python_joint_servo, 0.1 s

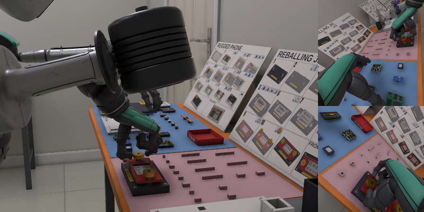R joints 125 16 -102 123 61 -80 100, 437 77 30, -1 0 -100, 98 20 -1, 18, tips 15 24 106, 18 70 108, 7 44 66, -10 42 57, -22 41 51. L joints 115 97 -92 111 132 -60 -44, 478 321 89, 0 -30 -95, -63 74 -23, 96, tips 15 12 123, 21 -106 124, 4 -106 125, -13 -107 122, -28 -104 102. Torso joints 99. Base. Camera 276 -734 335, 24 95 -21, 97 -25 0
right.servo_j([2.179, 0.286, -1.779, 2.138, 1.071, -1.397, 1.748])
right.gripper.move(0.018)
right.move_thumb(0.015, 0.024, 0.106)
right.move_index(0.018, 0.070, 0.108)
right.move_middle(0.007, 0.044, 0.066)
right.move_ring(-0.010, 0.042, 0.057)
right.move_little(-0.022, 0.041, 0.051)
left.servo_j([2.000, 1.691, -1.602, 1.931, 2.305, -1.055, -0.768])
left.gripper.move(0.096)
left.move_thumb(0.015, 0.012, 0.123)
left.move_index(0.021, -0.106, 0.124)
left.move_middle(0.004, -0.106, 0.125)
left.move_ring(-0.013, -0.107, 0.122)
left.move_little(-0.028, -0.104, 0.102)
torso.move(0.099)
base.move(0.000, 0.000, 0.000)

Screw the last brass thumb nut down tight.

right.servo_j([2.169, 0.436, -1.798, 2.174, 1.071, -1.087, 1.298])
right.gripper.move(0.017)
right.move_thumb(0.016, 0.024, 0.107)
right.move_index(0.017, 0.069, 0.108)
right.move_middle(0.007, 0.043, 0.073)
right.move_ring(-0.010, 0.040, 0.063)
right.move_little(-0.021, 0.040, 0.056)
left.servo_j([1.999, 1.691, -1.602, 1.931, 2.304, -1.054, -0.769])
